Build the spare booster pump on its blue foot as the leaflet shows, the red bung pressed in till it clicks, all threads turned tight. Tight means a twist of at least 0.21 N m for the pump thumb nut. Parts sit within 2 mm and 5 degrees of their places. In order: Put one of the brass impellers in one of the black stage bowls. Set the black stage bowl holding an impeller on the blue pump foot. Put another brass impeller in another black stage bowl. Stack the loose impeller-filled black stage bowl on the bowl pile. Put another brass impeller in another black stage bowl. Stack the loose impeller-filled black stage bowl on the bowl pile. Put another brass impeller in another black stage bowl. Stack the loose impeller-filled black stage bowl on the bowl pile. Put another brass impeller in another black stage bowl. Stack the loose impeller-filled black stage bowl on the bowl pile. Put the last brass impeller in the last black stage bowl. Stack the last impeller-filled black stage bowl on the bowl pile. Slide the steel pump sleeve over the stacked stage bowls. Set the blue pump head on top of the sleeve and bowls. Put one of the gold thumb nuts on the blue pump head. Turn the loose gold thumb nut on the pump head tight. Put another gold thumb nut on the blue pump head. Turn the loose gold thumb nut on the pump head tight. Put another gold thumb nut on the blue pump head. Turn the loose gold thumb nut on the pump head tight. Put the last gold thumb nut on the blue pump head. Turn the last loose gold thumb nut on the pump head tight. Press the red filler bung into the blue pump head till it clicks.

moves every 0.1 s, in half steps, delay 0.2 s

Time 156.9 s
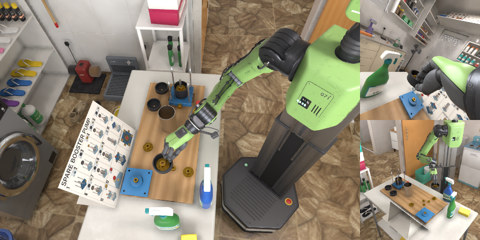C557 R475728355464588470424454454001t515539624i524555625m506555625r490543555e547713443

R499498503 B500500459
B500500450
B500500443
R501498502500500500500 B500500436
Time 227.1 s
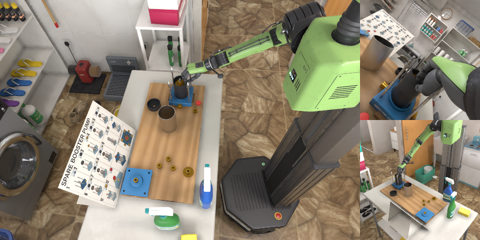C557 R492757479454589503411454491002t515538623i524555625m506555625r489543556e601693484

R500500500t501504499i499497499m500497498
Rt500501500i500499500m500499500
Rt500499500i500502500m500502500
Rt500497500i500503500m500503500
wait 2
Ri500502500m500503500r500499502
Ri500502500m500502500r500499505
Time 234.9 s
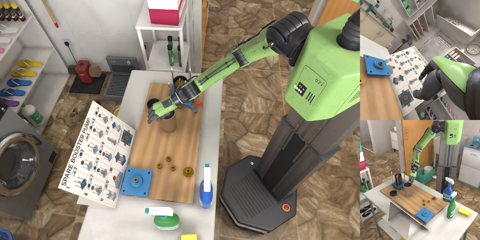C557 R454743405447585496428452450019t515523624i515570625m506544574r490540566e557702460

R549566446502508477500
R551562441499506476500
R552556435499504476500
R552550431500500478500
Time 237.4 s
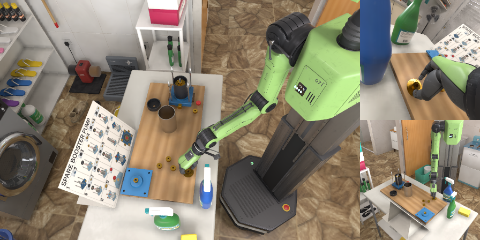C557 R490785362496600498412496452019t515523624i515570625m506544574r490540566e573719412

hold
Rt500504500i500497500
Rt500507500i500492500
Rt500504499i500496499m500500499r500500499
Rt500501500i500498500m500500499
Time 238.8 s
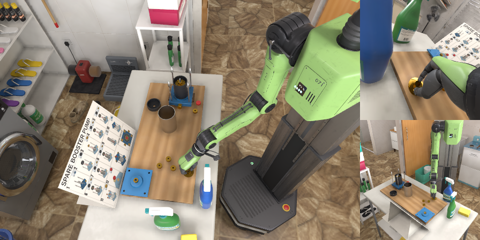C557 R490787362496600498412496452009t515529624i516563625m506544570r490540562e573719412

R500498500
R497482504m500500497r500501498
R491464509501504497500
R471454526501512493500m500501497r500501498
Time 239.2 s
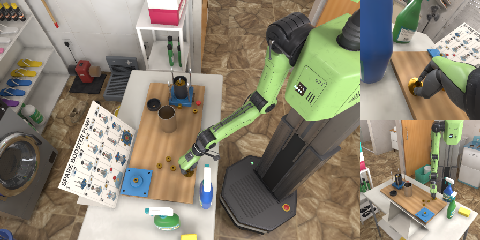C557 R490787362496600498412496452009t516529624i516563625m506544566r490541558e573719412

R449450546504522489500
R436448559505528488500
R434450565505532488500
R437448566504534491500
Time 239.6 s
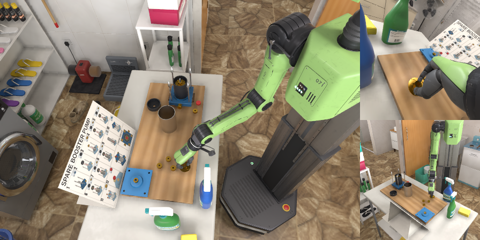C557 R484778368500600499408500460009t516529624i516563625m506545563r490542556e568718415

R440446564505534493500
R445444564506534495500
R447444563504534496500
R451442563505534497500
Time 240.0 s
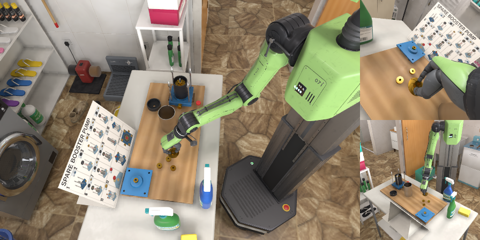C557 R471767381508600502402508484009t516529624i516563625m506545563r490542556e555716422

R453440562504534498500
R458438559504536500500
R463438559503536501500
R466438557504534503500
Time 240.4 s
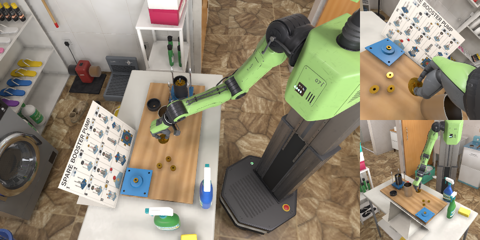C557 R460755394511599502401510510009t516529624i516563625m506545563r490542556e544712428

R468438557504534503500
R472438555504534503500
R476440555502534504500
R481446555503534505500
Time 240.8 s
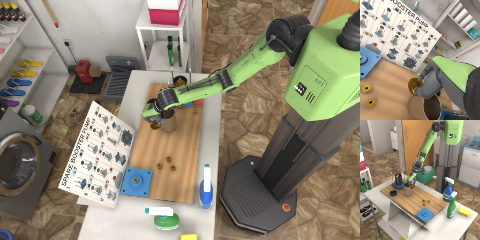C557 R453742406510600502407509536009t516529624i516563625m506545563r490542556e535706433

R481450555503536505500
R481456555502536504500
R483462556502534504500
R485470555501534506500
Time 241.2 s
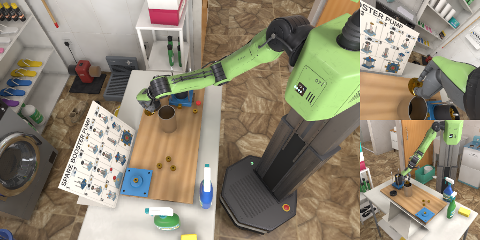C557 R448730418506600501419505559009t516529624i516563625m506545563r490542556e528700438

R486476556501534506500
R487482558500534504500
R488492560502534504500
R490502564502536504500
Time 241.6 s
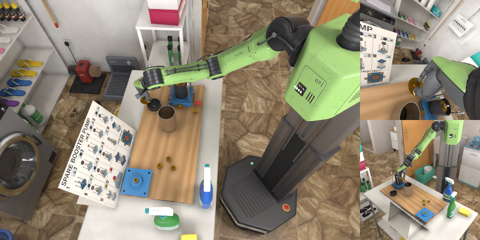C557 R444723429503600500437502578009t516529624i516563625m506545563r490542556e523695442

R491512565502536504500
R495524570502534504500
R499538572502534504500
R504548574503534501500
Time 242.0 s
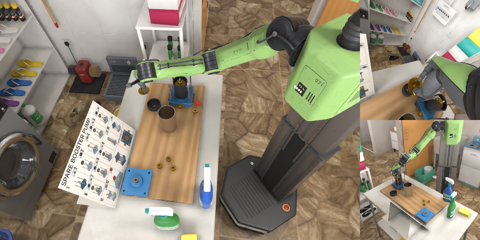C557 R441725444500600500463500593009t516529624i516563625m506545563r490542556e520690445

R508550572503530501500
R508540556503524501500
R508526538503516501500
R505512520
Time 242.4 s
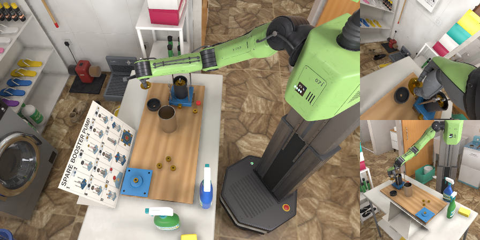C557 R441734458500600502483498599009t516529624i516563625m506545563r490542556e519689447

R504502507501502502500
hold
R502498499
hold
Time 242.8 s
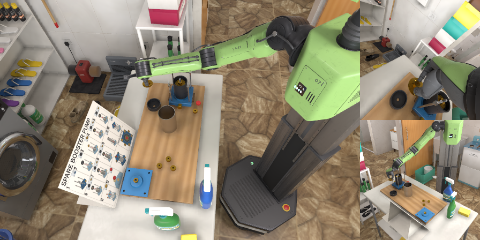C557 R442737464499600502491497600009t516529624i516563625m506545563r490542556e519688448

hold
hold
R502498499
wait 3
R500502500
R502510499e499510498
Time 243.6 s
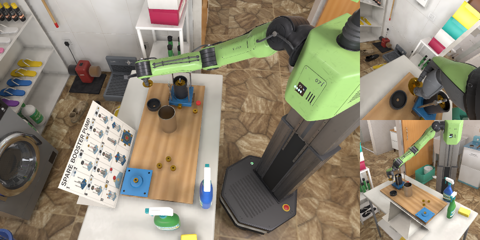C557 R442737464499600503491497600009t516529624i516563625m506545563r490542556e519689448

R501522497e500524500
R502536499e499536498
R500546500e499540498
R500546500e499542498
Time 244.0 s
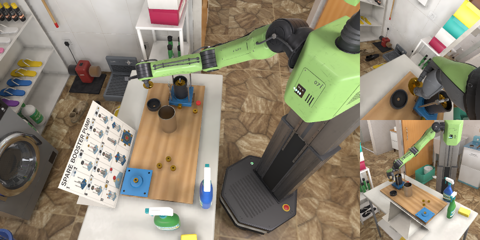C557 R442741464499600503491497600009t516529624i516563625m506545563r490542556e519691448

R499542498e499542498
R499538498e500542500
R500542500e499542498
R500540500e500542500
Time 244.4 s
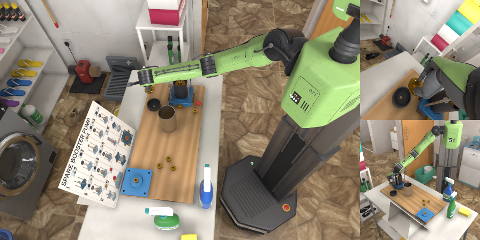C557 R442751464499600502491498600009t516529624i516563625m506545563r490542556e519700447

R500540500e500542500
R499542498e500542500
R502542499e499542498
R502540499e500540500
